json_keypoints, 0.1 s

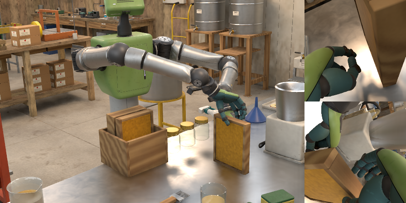R 705 106 1051, 48 3 -88, -6 100 0, 46, tips 15 16 125, 21 77 125, 4 78 125, -13 79 121, -27 81 109. L 625 155 913, -4 -32 -95, -98 -19 11, 0, tips 33 -78 94, 29 -110 121, 5 -40 64, -10 -38 59, -22 -37 55. Camera 1857 -992 1626, -81 51 -30, 54 84 -4
{"right": {"points": [647.8, 102.2, 1156.6, 706.9, 72.6, 1051.0, 702.8, 138.9, 1051.1], "thumb": [15.0, 16.0, 124.7], "index": [21.0, 77.2, 125.3], "middle": [4.2, 77.6, 125.1], "ring": [-12.7, 78.9, 121.4], "little": [-27.1, 80.5, 108.8]}, "left": {"points": [630.4, 193.4, 1026.4, 615.4, 153.5, 913.8, 635.0, 157.4, 911.6], "thumb": [32.7, -78.1, 94.3], "index": [28.8, -110.0, 121.5], "middle": [5.4, -40.1, 64.1], "ring": [-9.8, -37.6, 58.8], "little": [-21.9, -37.3, 54.7]}}

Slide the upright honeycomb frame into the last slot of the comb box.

{"right": {"points": [647.7, 102.2, 1156.7, 706.5, 77.7, 1051.2, 703.0, 133.9, 1051.2], "thumb": [15.0, 21.5, 124.7], "index": [21.0, 72.0, 125.4], "middle": [4.2, 72.5, 125.2], "ring": [-12.7, 73.9, 121.3], "little": [-27.1, 74.2, 108.8]}, "left": {"points": [630.5, 193.3, 1026.4, 615.6, 153.4, 913.8, 635.1, 157.2, 911.6], "thumb": [32.7, -78.2, 94.2], "middle": [5.4, -40.2, 64.7], "ring": [-10.1, -37.5, 58.6], "little": [-22.0, -36.9, 55.3]}}
